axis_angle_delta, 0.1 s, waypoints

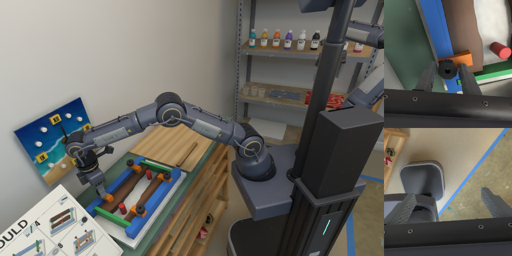R 312 -316 1136, 0 0 -100, 0 -100 0, 110. L 42 781 949, 0 -1 -100, -85 -53 0, 39. Base. Camera -590 507 1591, 82 -12 -56, -20 -98 -7

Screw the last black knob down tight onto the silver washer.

right position: 0.0 0.0 0.0; rotation: 0.94 -0.34 0.00 0.1
left position: 0.1 0.0 0.0; rotation: 0.00 0.00 1.00 29.3
base: 0.0 0.0 -0.1
